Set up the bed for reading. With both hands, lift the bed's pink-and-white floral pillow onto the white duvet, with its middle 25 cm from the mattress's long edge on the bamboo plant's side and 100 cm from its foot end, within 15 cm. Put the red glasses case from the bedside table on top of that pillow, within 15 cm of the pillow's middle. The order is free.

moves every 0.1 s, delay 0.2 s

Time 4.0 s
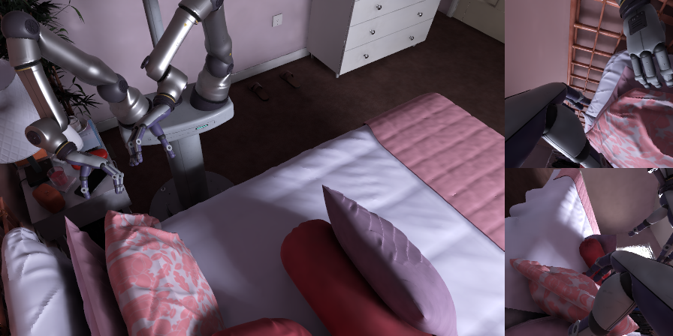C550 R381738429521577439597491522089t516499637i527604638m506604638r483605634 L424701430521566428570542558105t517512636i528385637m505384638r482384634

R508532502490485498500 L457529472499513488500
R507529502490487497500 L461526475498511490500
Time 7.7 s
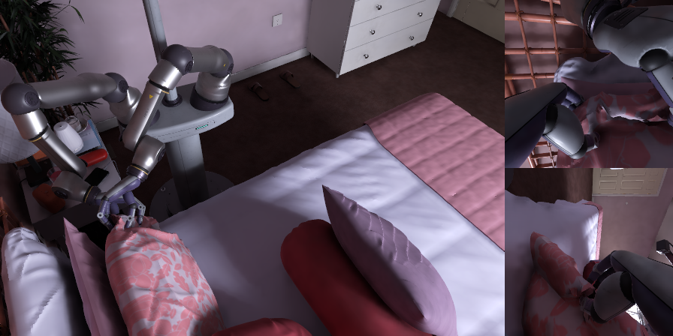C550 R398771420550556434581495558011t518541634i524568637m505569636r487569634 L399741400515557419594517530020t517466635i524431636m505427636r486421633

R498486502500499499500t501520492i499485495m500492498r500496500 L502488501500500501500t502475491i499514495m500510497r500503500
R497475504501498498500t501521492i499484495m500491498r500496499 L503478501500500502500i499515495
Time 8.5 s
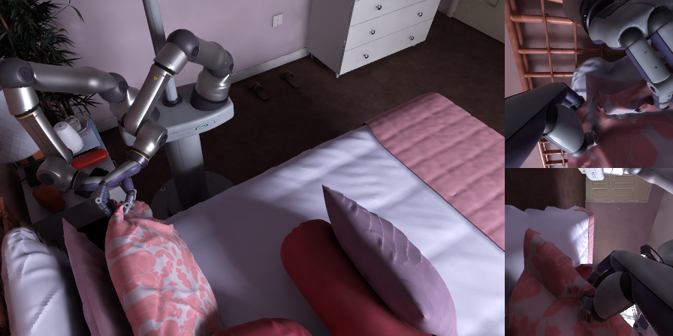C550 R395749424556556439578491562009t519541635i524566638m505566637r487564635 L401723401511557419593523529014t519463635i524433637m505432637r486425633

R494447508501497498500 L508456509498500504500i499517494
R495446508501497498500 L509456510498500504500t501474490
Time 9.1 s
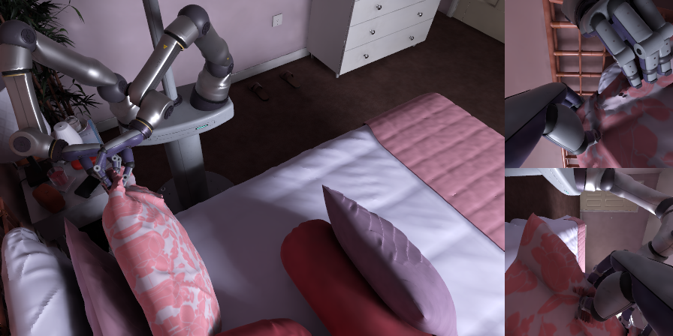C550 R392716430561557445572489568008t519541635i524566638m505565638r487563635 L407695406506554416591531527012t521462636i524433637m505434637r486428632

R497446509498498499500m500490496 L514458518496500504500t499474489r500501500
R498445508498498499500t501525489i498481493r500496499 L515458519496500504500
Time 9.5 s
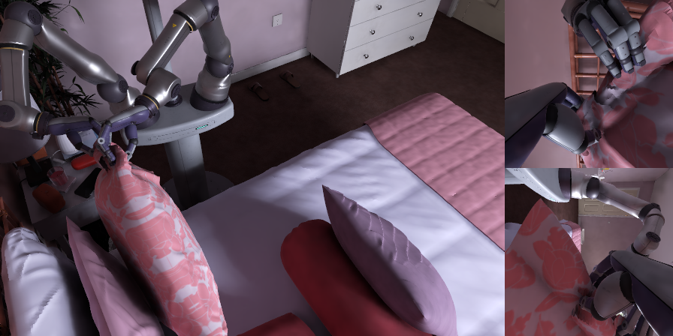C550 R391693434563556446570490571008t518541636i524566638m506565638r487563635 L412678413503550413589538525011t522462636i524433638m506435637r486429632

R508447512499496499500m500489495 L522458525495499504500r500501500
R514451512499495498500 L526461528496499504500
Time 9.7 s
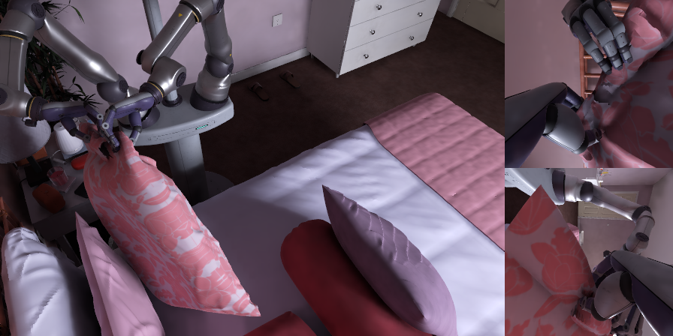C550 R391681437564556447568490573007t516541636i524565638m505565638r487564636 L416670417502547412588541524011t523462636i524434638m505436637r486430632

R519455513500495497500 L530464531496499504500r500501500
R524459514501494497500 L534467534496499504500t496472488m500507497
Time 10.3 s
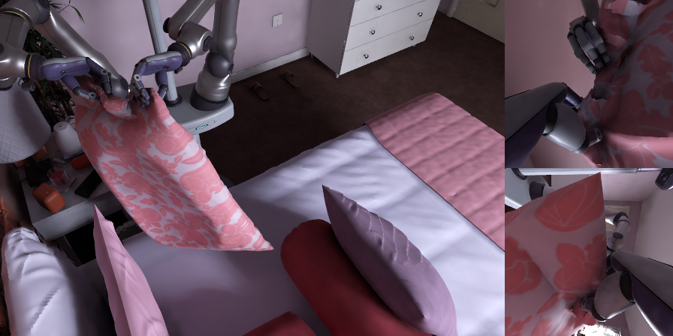C550 R403653447572555457558488581007t516540636i524564637m506564638r487561634 L435650436501542409583551524010t527463636i524434638m505439636r487431632

R536476515502493496500t504528488 L538480537496497503500
R537479516502493496500 L539484535496496503500i498519493m500505498
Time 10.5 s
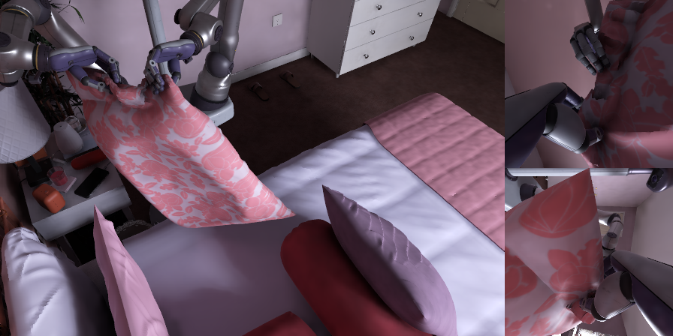C550 R410647451575554462553485583008t516539636i524563637m506564638r487560634 L444645444502540408581554525009t527462636i524434638m506439636r487432632

R539481517502493496500 L539485535496495503500r500501500
R541484517503493496500i499484494 L540487535496495502500m500505498
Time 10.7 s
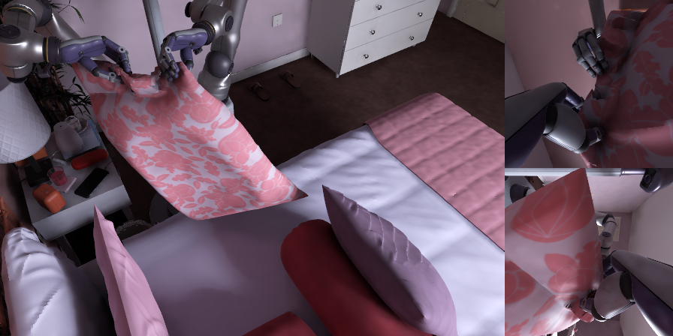C550 R418642454578553467548483586008t516539636i523563637m505564638r487560634 L453642451504538407579556526009t527462636i524434638m505439636r487432632

R542488518504493497500 L541489535496494502500
R544490519504493497500 L543490535495493502500i498519492r500501500
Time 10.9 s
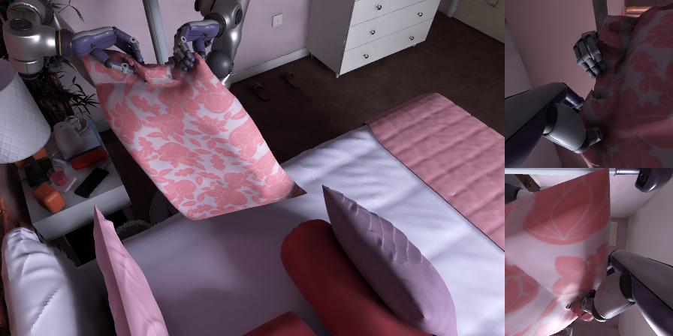C550 R426639459580552472543480588007t515539636i523562637m506564638r487560634 L461639459506536407576558528009t528462636i524434638m506440636r487433632

R546492519503493497500t505529488m500490496 L543492534495492502500t492471488m500504498
R547494520503493497500 L543494533496491501500
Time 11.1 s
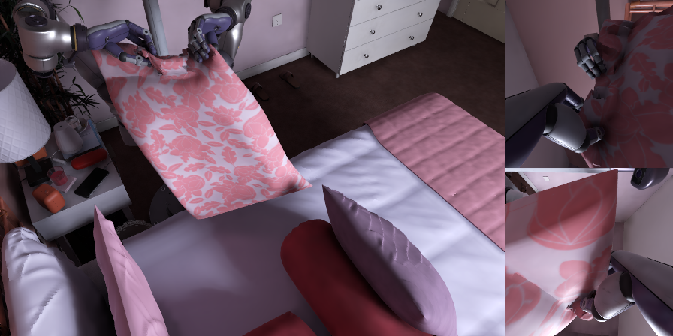C550 R435636463582552478538477590007t515539636i523562637m506564638r487560634 L470638466510534406574560530008t529462636i524434638m505441636r487433632

R547496521504494498500i499484494 L542495533497491501500r500501500
R547496522504495498500m500490495 L543496533497490501500
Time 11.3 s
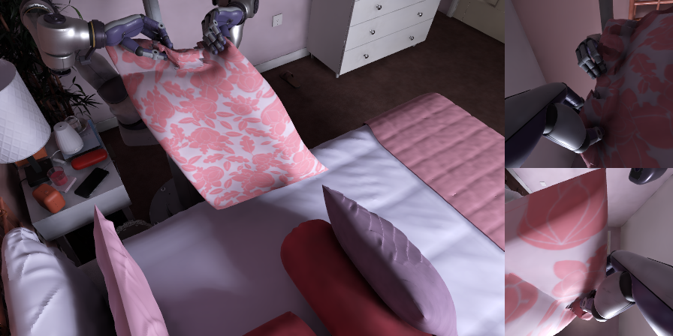C550 R445635468584552484533475591007t515539636i523562637m505564638r487560634 L480637473516531406571562532008t528462636i524434638m506441636r487434632

R546497522503495498500 L543497532497488501500
R546498522503496498500t505530487m500489495 L542497531497487500500r500501500
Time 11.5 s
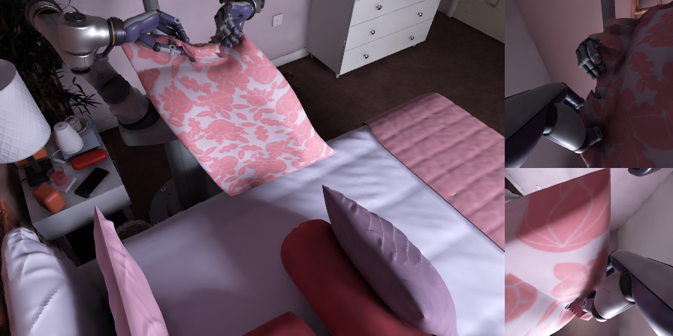C550 R455634473585552490528472592007t515539636i523562637m505563638r487560634 L490636480522530407568564537008t528462636i524434638m505441636r487434632

R547499523503496498500 L543497532497486500500
R547499523503497498500 L544498532497486499500
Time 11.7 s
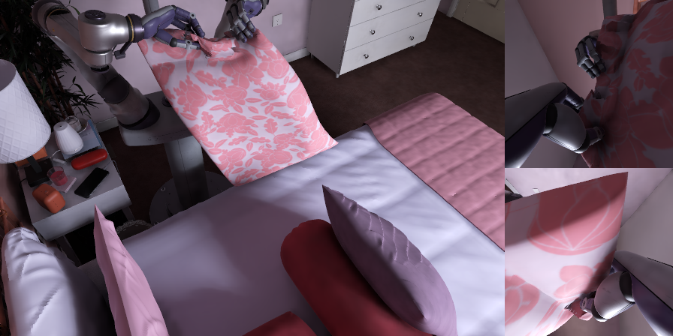C550 R465633478586551494525469592007t514539636i523561637m505563638r487560634 L499636486530529409564565541008t529462636i524434638m506441636r487435632

R547500523503498498500 L544498531498485499500
R546500524503498498500i499484493 L543498531499484499500
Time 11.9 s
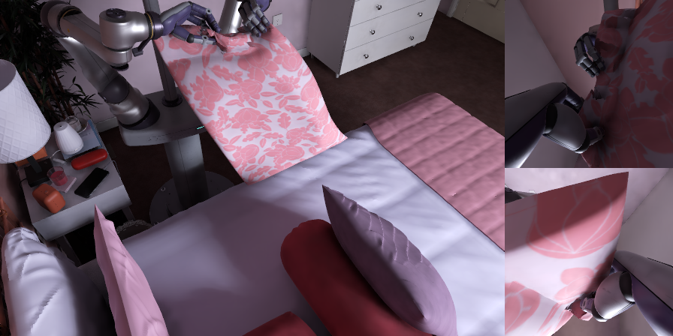C550 R475633483586551498522467592007t514539636i523561637m506563638r487560634 L509636493539528412559566547008t528462636i524434638m505441636r487435632

R546501525502498497500 L543499531500483499500r500501500
R547501526502499497500 L544499531501482499500i498519493
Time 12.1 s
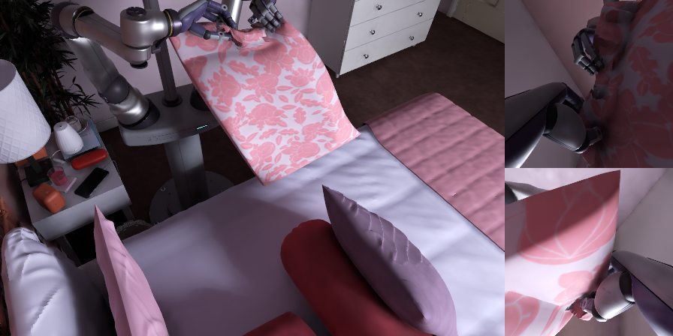C550 R485634488586551501520465592007t514539636i523561637m506563638r487560634 L518637500548527417554566553008t528463636i524434638m506441636r487435632

R546501526502499497500i499485494 L544499530502482499500
R546502527502499497500 L544500530503482499500t493470488
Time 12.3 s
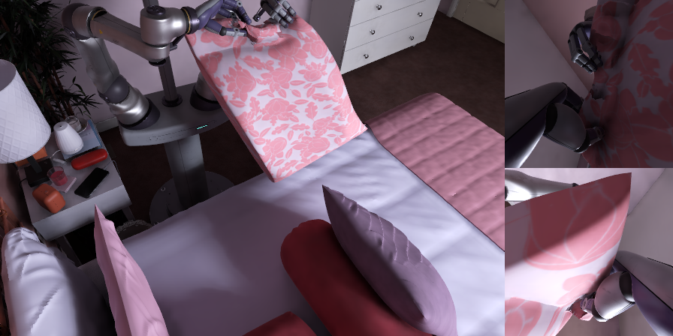C550 R495634494587549503518463591007t513538636i523560637m505563638r487560634 L528637506558528424547565560008t528463636i524435638m506441636r487436632

R546503527502500497500 L545501530504481499500
R546503527502501497500t507531487 L545500530504481499500t493470488i498520492m500506497
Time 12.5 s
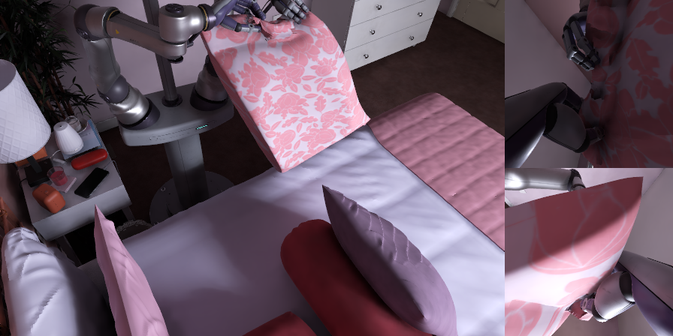C550 R505634500587548505516462591007t513538636i523560637m506563638r487560634 L537638513567530432539564566008t528463636i524434638m506440636r487436632

R546504527502501496500 L545500529505481499500r500501500
R546504528502501496500 L545501529505482499500
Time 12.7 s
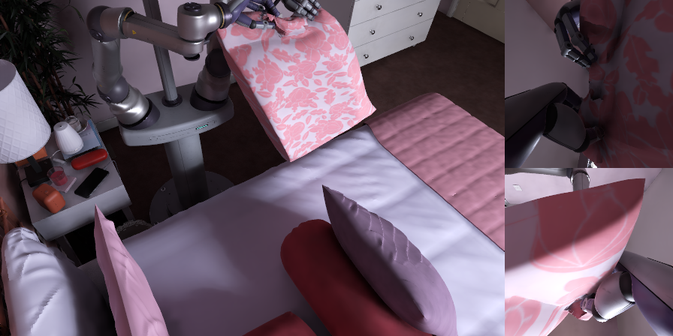C550 R515635506588547506515460590007t513538636i523560637m505563638r487560634 L547639520576532443529562573008t528462636i524434639m506440637r487436632

R546505528502502495500 L545502530505482499500t494470488
R546505528502503495500i499485494 L545502530506483500500
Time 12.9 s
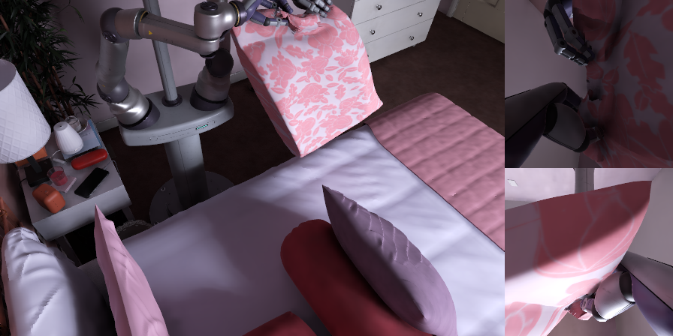C550 R525636512589545506515459590007t513538636i523560637m505563638r487560634 L557639526582534455519559579008t527462636i524434639m505439637r487437632

R546506528502504495500 L546503530506484500500
R544508527503504495500 L545506529506485500500
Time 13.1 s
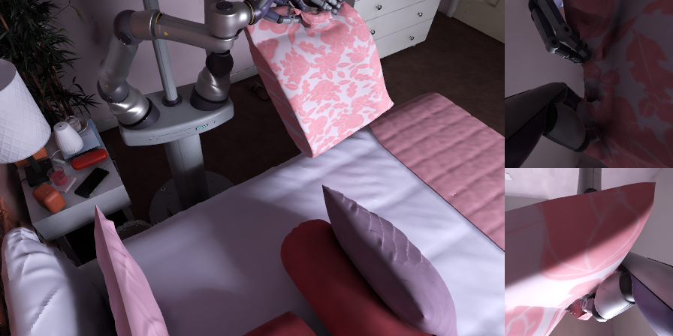C550 R535637518590543506515457589007t513538636i523560637m506563638r487560634 L567641532587536467508555583008t527462637i524435639m506439637r487437632

R541511526504505495500 L542508528506487500500m500508496
R536514521504506496500 L536511523506490501500t494470487
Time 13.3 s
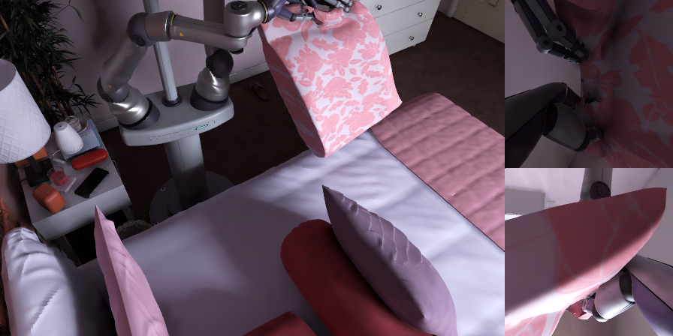C550 R545639524591541504516455588007t513538636i523560637m505563638r487561634 L576642539590539479498551586008t527462637i524435639m506439637r487437632

R527516515504507497500 L528515517505493502500
R518517507503507499500 L518517511503496502500
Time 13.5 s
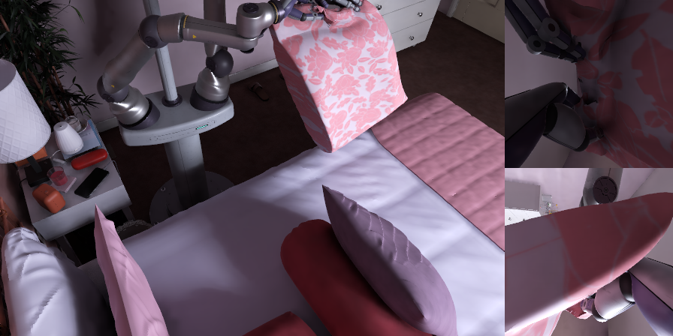C550 R554642530592538503518452586007t513538637i523560637m505563638r487561634 L585645544591541489489547588008t527462637i524435638m505439637r487437632

R511516505502505500500t507532487i499485494 L511515507502498501500i498521492
R507512502501504500500 L507510503502499500500
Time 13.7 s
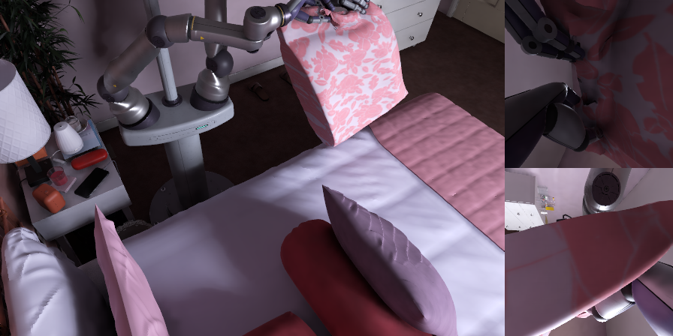C550 R559646532593538499521449584007t513538637i523560637m506563638r487560634 L590649547590544495484544589008t526462637i524435638m506438638r487437632

Rm500489495 L503503502501500500500
hold
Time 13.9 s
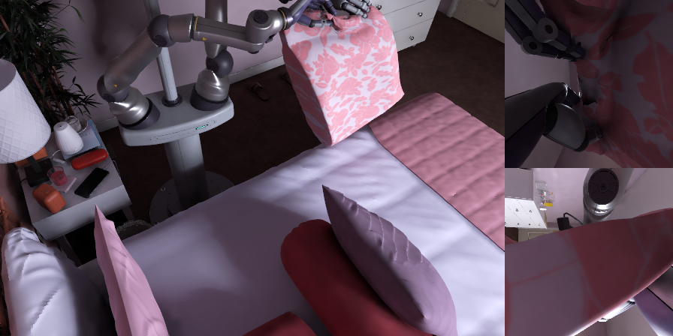C550 R561650533592538497524449582007t512538637i523559637m506563638r487560634 L592653548589545496483542589008t526462637i524435639m506438638r487437632

hold
Rt508533487
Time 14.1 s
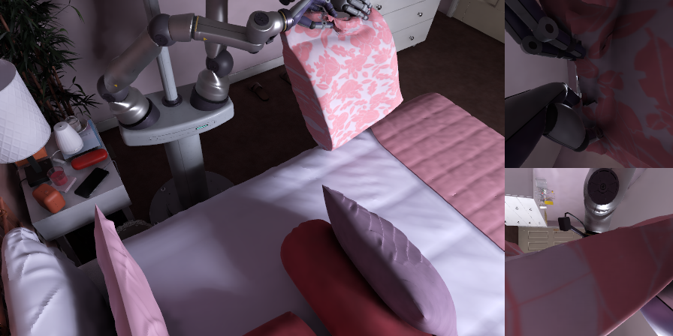C550 R561650533592538496525449582007t512537637i523559637m505562638r487560634 L593654548589546496482541589008t526462637i524435639m505438638r487437632

hold
Ri499486494
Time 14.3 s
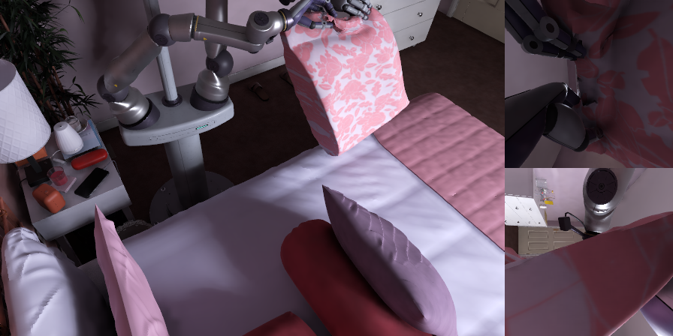C550 R561650533592538496525449582007t512537637i523558637m506562638r487560634 L593654548589546496482541589008t526462637i524435639m506438638r487437632

hold
Rm500489495
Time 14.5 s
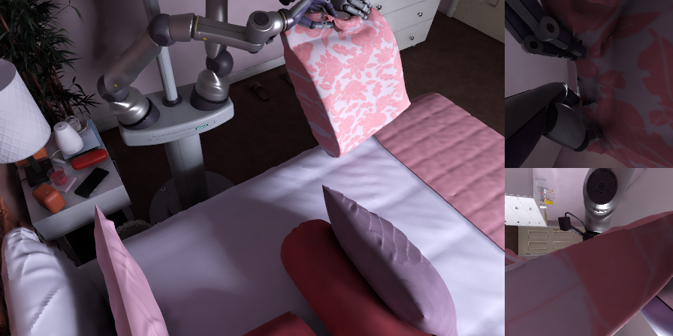C550 R561650533592538496525449582007t511537637i523558637m506562638r487560634 L593654548589546496482541589008t526462637i524435639m505438638r487437632

hold
Rt508534486
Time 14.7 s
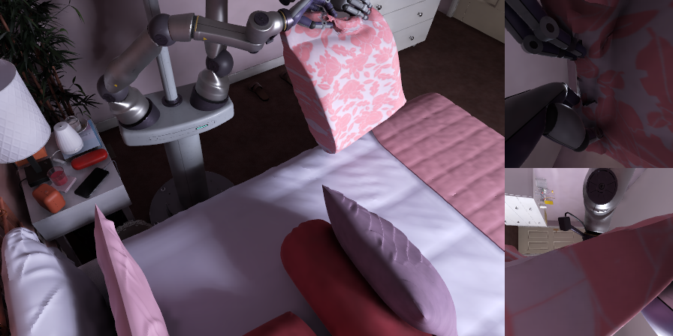C550 R561650533592538496525449582007t511537637i523558637m506562638r487560634 L593654548589546496482541589008t526462637i524435639m506438638r487437632

hold
hold
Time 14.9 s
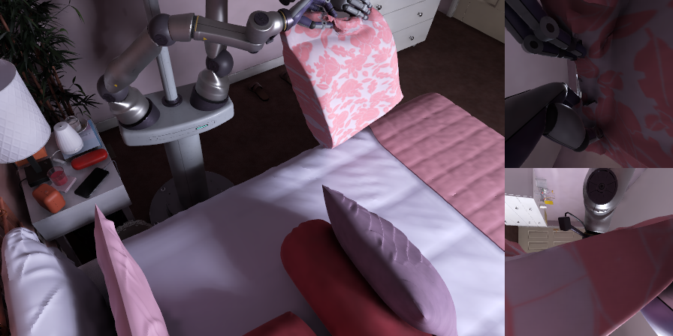C550 R561650533592538496525449582007t512537637i523558637m505562638r487560634 L593654548589546496482541589008t526462637i524435639m506438638r487437632

hold
hold
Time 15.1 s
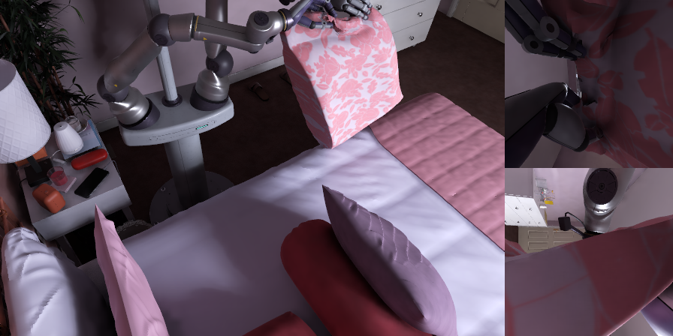C550 R561650533592538496525449582007t512537637i523558637m505562639r487560634 L593654548589546496482541589008t526462637i524435639m505438638r487437632

R500500498i499486494 L499498499
R496506492501500501500 L496504492501504498500
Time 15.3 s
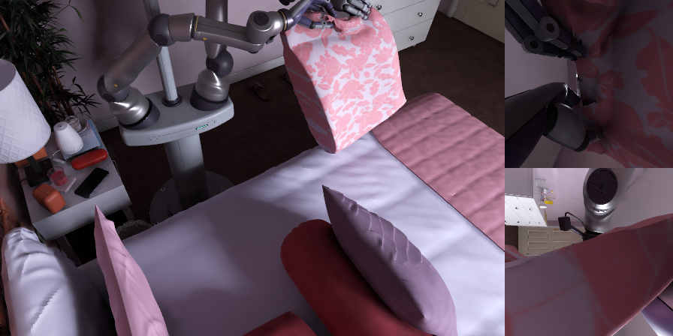C550 R561650533592538496525449582006t511537637i523558637m505562639r487560634 L593654548589546496482541589008t526462637i524435639m506438638r487437632

R492514484501499502500 L492512483501508498500
R487522476500498503500 L487519475501512499500
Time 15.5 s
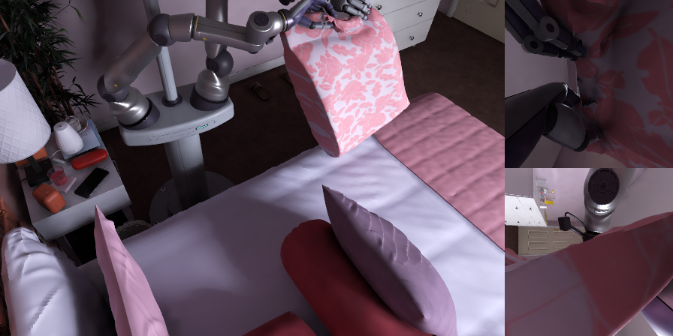C550 R561651533592539496525449582006t511537637i523558637m506562639r487560634 L593654548589546496483541589008t526462637i524435639m506438638r487437632

R482527472500498504500 L484523469501515499500
R477527467501499505500 L479524463502517500500
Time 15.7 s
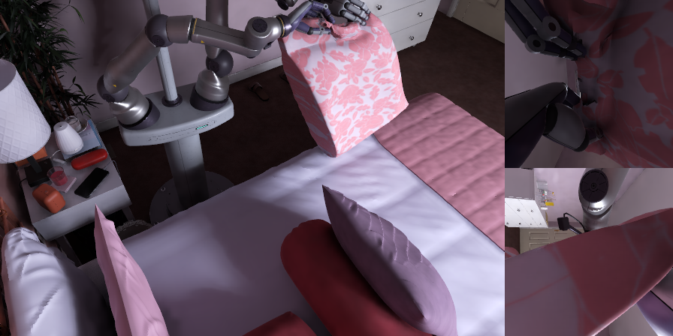C550 R559655529592540498525449582006t511537637i523558637m505562639r487560634 L591658543589545490489541591008t526462637i524435639m505438638r487437632

R474525466501500505500 L476523461502517501500
R470524464501501505500 L473522458502518502500
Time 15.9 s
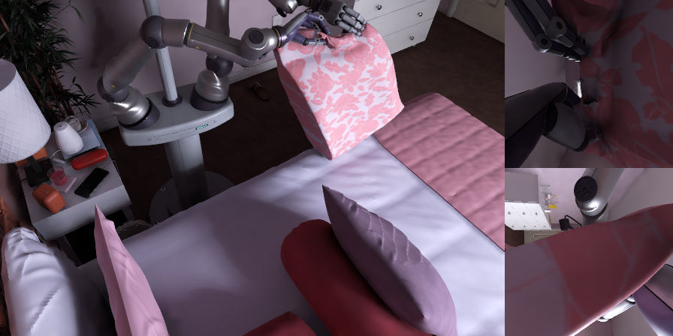C550 R554661522590543499525449582007t511537637i523558637m505562639r487560634 L587663536587546481500539592008t526462637i524435639m505439638r487437632

R469523465501502505500 L472522458502518502500
R469522465502503505500 L471521458502517503500t496470487
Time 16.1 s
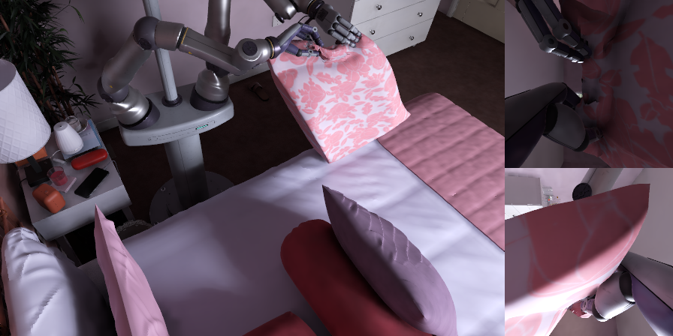C550 R548667515589546499527449582007t512537637i523559637m505562638r487559634 L581668527583547471511538592008t525461637i524435639m506439637r487437632

R469521466502503505500 L472521459502517503500
R468522465502504504500 L471522459503517502500
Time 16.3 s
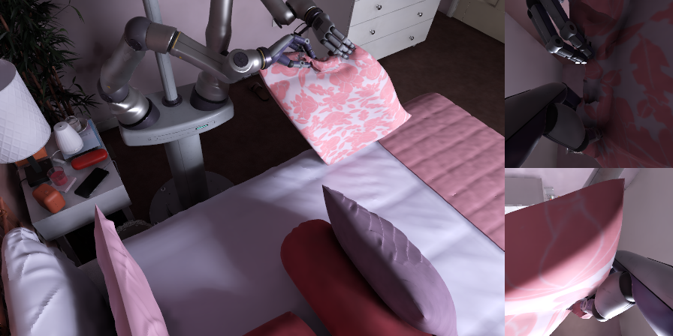C550 R542672507587549498530449581007t512537637i523559637m505562638r488559634 L575672517578548461522537590008t524461637i524434639m506439637r487437632

R469522467502504504500 L472523460504517502500
R469524468502504504500i499485493 L472525459505517502500
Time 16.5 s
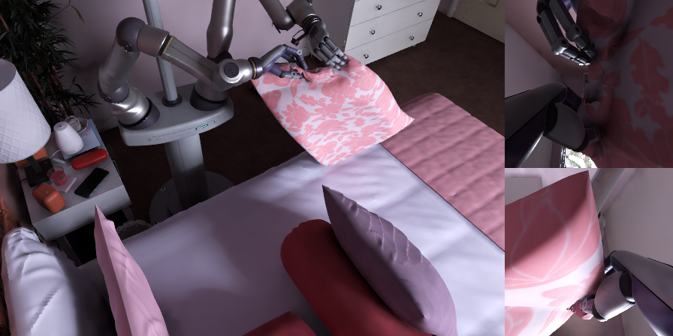C550 R535677500586551497533449579007t513537637i523559637m505562638r488559633 L569677508572550453532536588008t524461637i524434639m505439637r487437632

R470525468501504504500 L473527460505516502500
R471527469502505504500 L473530461506516501500
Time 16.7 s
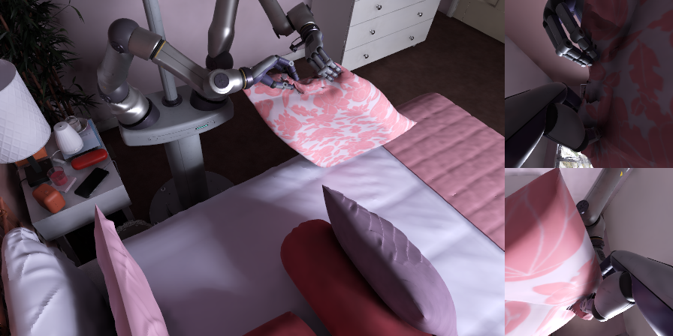C550 R528682493584553495537449578007t513537637i523559637m506561638r488558633 L563681499566553446542534584008t524461637i524434639m506439637r487437632

R473529471502505504500 L475532462507516500500
R473532472502505503500 L476535463508516500500
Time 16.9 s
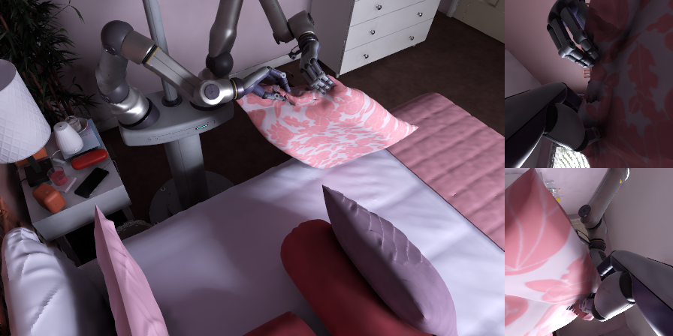C550 R522688486583555493540449576007t514537637i523559637m506561638r488558633 L556686490559555441551531580008t523461637i524434639m506439637r487437632

R474533474502505503500 L477537465508515500500
R476534475502505504500 L477539466508514499500
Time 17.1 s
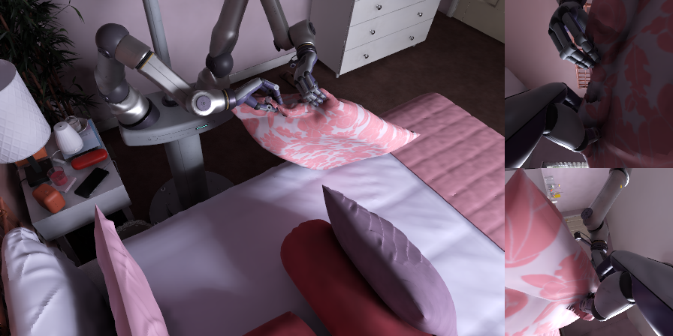C550 R516695480581557491544449574007t514537637i523559637m505561638r488557633 L550693481552558437561527575008t523461637i524434639m506438637r487437632

R477536476502506504500 L478541467508514499500
R478537477503506503500 L479542468508515498500
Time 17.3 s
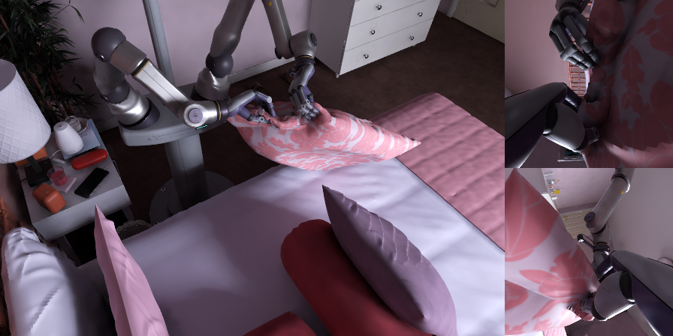C550 R510702475580559489548448571007t515537637i523560637m506561638r488557633 L545700474545561435568523569008t523460636i524434639m505438637r487437632

R479539478503506503500 L480544469508515497500
R480540480502506504500 L481546471508514497500
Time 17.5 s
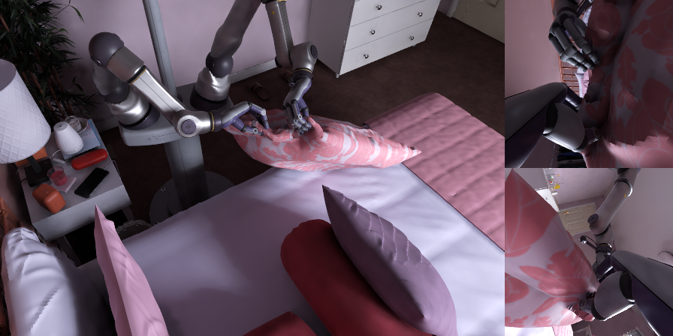C550 R505710470578561486552448568007t515537637i523560637m505561638r488556632 L540708466539564434576518563008t522460636i524433639m506438637r487437632

R482542483502506504500 L483547474507514497500
R484545484503506503500r500499500 L484550475507514496500
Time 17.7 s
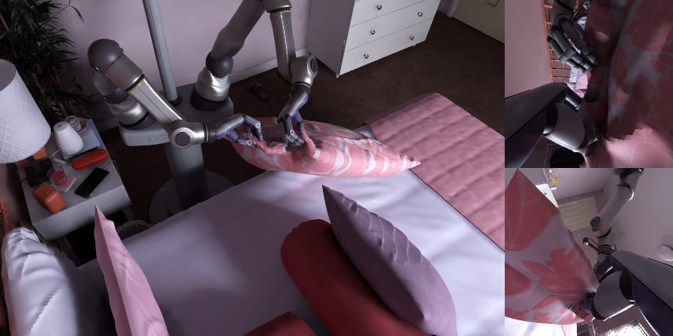C550 R501719465577562485555448565007t515537637i523560637m506561638r488556632 L535717459534567433582513555008t522460636i524433639m505438637r487437632

R487546487502505503500t504534486 L486550478507513496500
R488547489502506503500 L488550481506513496500
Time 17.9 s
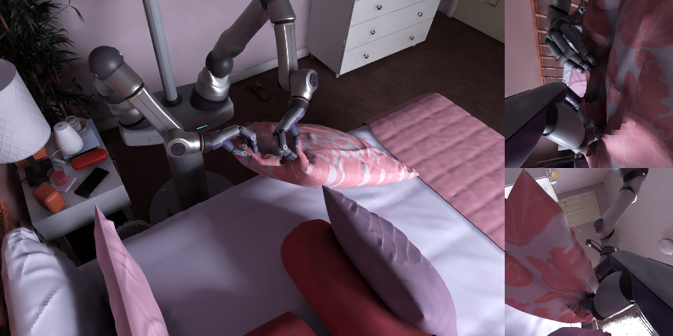C550 R497728461574564482559448562007t516537637i523561638m505561638r488556632 L531726453529569433588509547008t523460636i524433639m505438638r487437632

R490545491502506503500r500499500 L490548484505512496500
R492541492501505503500 L492544486504511496500
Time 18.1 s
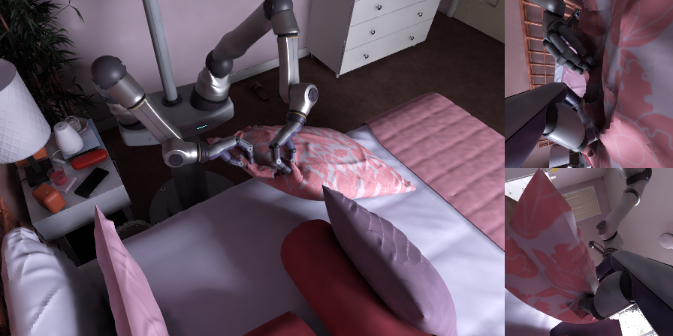C550 R494738459573566481562448559007t517537638i523561638m506561638r488555632 L527737448524571434592504538008t523460636i524432639m506438638r487437632

R493535493500505503500 L493538488503510496500
R494529495500504502500r500499500 L495531490502508497500
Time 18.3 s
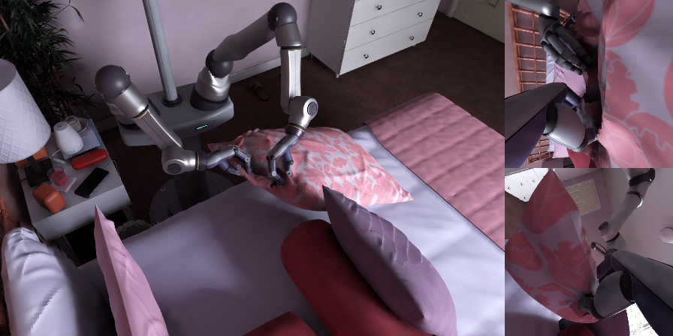C550 R492748457571567479566448555007t518537638i523562638m506561638r488555632 L524747444521573435595500531008t523460636i524432640m505437638r487437632

R495523496501503502500 L496525493501506498500
R498514497 L498515497501504498500
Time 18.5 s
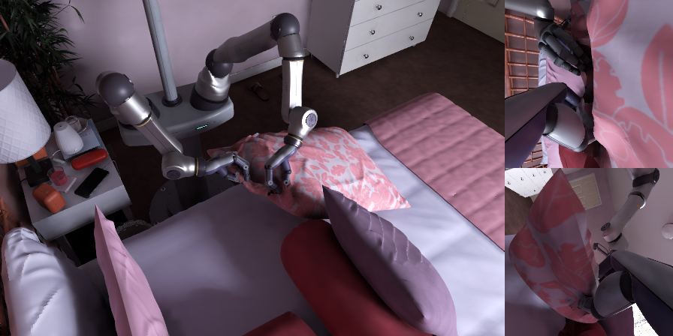C550 R491755456569568477568449553007t518537638i523562638m505561638r488555632 L522754441518574435597497524008t523460636i524432640m506437638r487437632

R500505499500501501500r500499500 L501505500
hold
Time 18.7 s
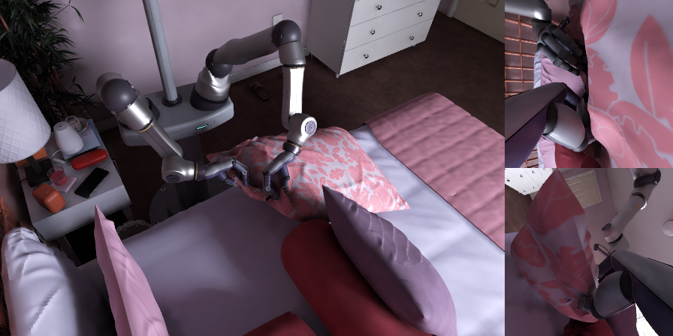C550 R490760455568569476569449552007t518537638i523562638m505561638r488555632 L521759439517574435598496521008t524460636i524432640m505438638r487437632

hold
Rr500498499
